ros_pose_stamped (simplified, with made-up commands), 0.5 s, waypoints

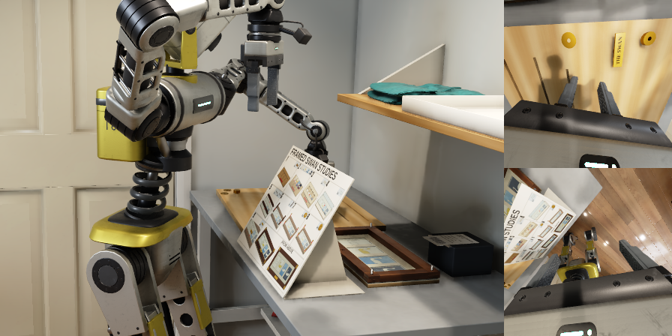R 303 -157 435, 0 0 -100, 0 -100 0, 110. L 248 521 71, -2 -9 -100, -97 -25 4, 38. Base. Camera 750 -1550 600, -31 93 -20, 95 32 3
right_pose: {position: {x: 0.3031, y: -0.1566, z: 0.4348}, orientation: {x: -1.000, y: 0.000, z: 0.000, w: 0.000}}
right_gripper: {position: 0.1100}
left_pose: {position: {x: 0.2475, y: 0.5205, z: 0.0713}, orientation: {x: 0.789, y: -0.613, z: 0.019, w: 0.041}}
left_gripper: {position: 0.0379}
base: {forward: 0.0000, left: 0.0000, turn_left: 0.000}

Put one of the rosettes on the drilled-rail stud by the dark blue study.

right_pose: {position: {x: 0.3033, y: -0.1568, z: 0.4347}, orientation: {x: -1.000, y: 0.000, z: 0.000, w: 0.000}}
left_pose: {position: {x: 0.1714, y: 0.6560, z: 0.0664}, orientation: {x: 0.868, y: -0.496, z: 0.002, w: 0.000}}
